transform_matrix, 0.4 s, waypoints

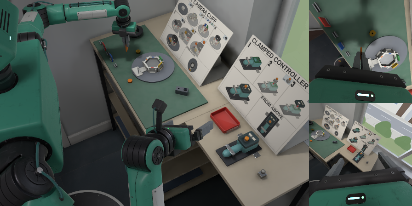R 499 -174 1314, 70 54 -48, 72 -56 42, 110. L 450 630 974, -1 0 -100, 91 -40 -1, 4. Base. Camera 310 -667 2023, 13 64 -76, 97 -25 -4
right matrix: 0.041 0.715 0.698 0.499 0.633 -0.559 0.535 -0.174 0.773 0.420 -0.476 1.314; gripper: 0.110
left matrix: 0.405 0.914 -0.009 0.450 0.915 -0.405 0.004 0.630 0.001 -0.010 -1.000 0.974; gripper: 0.004
base: 0.000 0.000 0.000

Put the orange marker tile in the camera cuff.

right matrix: 0.040 0.715 0.698 0.498 0.632 -0.559 0.537 -0.175 0.774 0.420 -0.474 1.315
left matrix: 0.688 0.726 0.003 0.516 0.726 -0.688 0.002 0.580 0.003 0.001 -1.000 0.963; gripper: 0.000
base: 0.000 0.000 -0.001
